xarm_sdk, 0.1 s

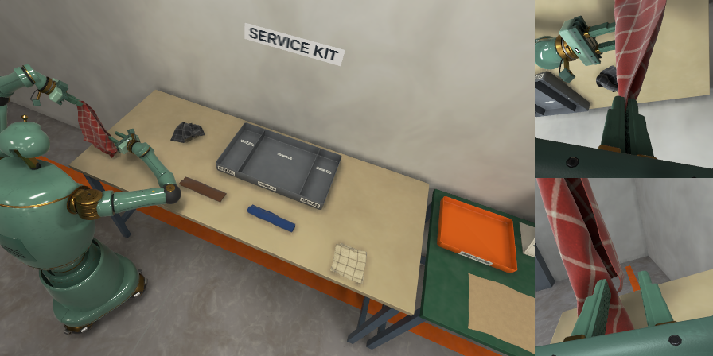R 528 -32 144, 17 98 -4, 98 -17 -1, 32. L 481 35 364, 44 -36 -82, 64 77 1, 2. Base. Camera -287 -1095 1287, 60 17 -78, 35 -93 7
right.set_servo_cartesian([528.0, -31.8, 143.8, -160.3, -87.8, 60.3])
right.set_gripper_position(246)
left.set_servo_cartesian([481.3, 35.3, 364.0, 179.3, 34.8, 139.6])
left.set_gripper_position(15)
base.move(0.0, 0.0, 0.0)

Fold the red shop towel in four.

right.set_servo_cartesian([527.9, -28.7, 144.3, -162.1, -87.8, 62.1])
left.set_servo_cartesian([481.2, 35.3, 364.1, 179.3, 34.8, 139.7])
left.set_gripper_position(1)
